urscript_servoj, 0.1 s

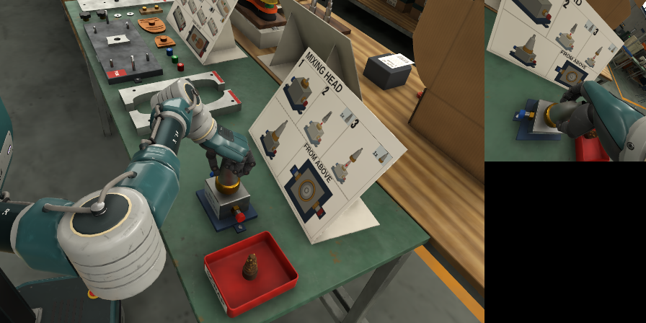R joints 106 30 -101 109 64 -79 87, 553 -9 128, 0 0 -100, 100 -7 0, 34, tips 13 22 124, 24 71 125, 6 71 125, -10 43 56, -22 42 51. Torso joints 580. Camera 421 -574 723, 20 69 -70, 98 -21 7
servoj([1.8473, 0.5271, -1.7665, 1.9051, 1.1222, -1.3745, 1.5241])
rq_move(164)
set_thumb([0.013, 0.022, 0.124])
set_index([0.024, 0.071, 0.125])
set_middle([0.006, 0.071, 0.125])
set_ring([-0.010, 0.043, 0.056])
set_little([-0.022, 0.042, 0.051])
set_torso([0.580])

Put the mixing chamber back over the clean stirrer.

servoj([1.8455, 0.3493, -1.7721, 1.7568, 1.2202, -1.7023, 1.9955])
rq_move(203)
set_thumb([0.018, 0.052, 0.115])
set_index([0.022, 0.055, 0.121])
set_middle([0.007, 0.058, 0.121])
set_little([-0.021, 0.041, 0.051])
